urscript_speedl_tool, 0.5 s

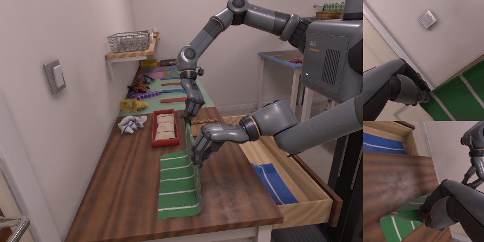R -3 350 824, -42 91 -2, 52 22 -83, 0, tips 14 46 122, 24 48 124, 6 54 128, -13 48 121. L 21 348 531, -55 83 -5, 83 56 7, 0, tips 16 -41 125, 24 -54 126, 6 -55 128, -13 -48 121. Base. Camera 1325, -3 41 91, 100 8 0

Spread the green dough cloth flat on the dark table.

speedl(in_tool([0.116, 0.076, 0.051, 0.00, 0.00, 0.00]), a=5) # right
rq_move(255) # right
set_thumb([0.000, 0.000, 0.000]) # right
set_index([0.000, 0.000, 0.000]) # right
set_middle([0.000, 0.000, 0.000]) # right
set_ring([0.000, 0.000, 0.000]) # right
speedl(in_tool([-0.006, 0.144, 0.028, -0.04, -0.01, 0.00]), a=5) # left
rq_move(255) # left
set_thumb([0.000, 0.000, 0.000]) # left
set_index([0.000, 0.000, 0.000]) # left
set_middle([0.000, 0.000, 0.000]) # left
set_ring([0.000, 0.000, 0.000]) # left
set_base([0.000, 0.000, 0.000])
